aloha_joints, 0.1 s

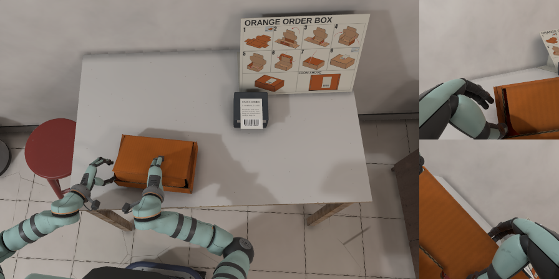R joints 45 24 -53 118 26 -114 103, 490 -29 113, 40 0 -92, 92 1 40, 66, tips 13 0 104, 18 79 105, 4 79 105. L joints 22 46 -36 128 18 -66 113, 480 130 97, 39 -55 -74, -92 -31 -26, 38, tips 15 -15 104, 18 -66 105, 3 -66 105. Torso joints 227. Base. Camera 186 -262 1326, 34 6 -94, 12 -99 -3
[0.384, 0.805, -0.633, 2.233, 0.307, -1.153, 1.979, 0.47, 0.015, -0.015, 0.104, 0.018, -0.066, 0.105, 0.003, -0.066, 0.105, 0.793, 0.411, -0.926, 2.063, 0.458, -1.990, 1.805, 0.82, 0.013, 0.000, 0.104, 0.018, 0.079, 0.105, 0.004, 0.079, 0.105, 0.227, 0.000, 0.000, 0.000]

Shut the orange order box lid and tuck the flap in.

[0.380, 0.799, -0.640, 2.225, 0.289, -1.147, 1.977, 0.58, 0.005, -0.007, 0.104, 0.017, -0.066, 0.105, 0.003, -0.066, 0.105, 0.774, 0.422, -0.962, 2.071, 0.398, -1.965, 1.825, 0.64, 0.013, 0.004, 0.105, 0.018, 0.076, 0.106, 0.004, 0.075, 0.105, 0.227, 0.000, 0.000, 0.000]
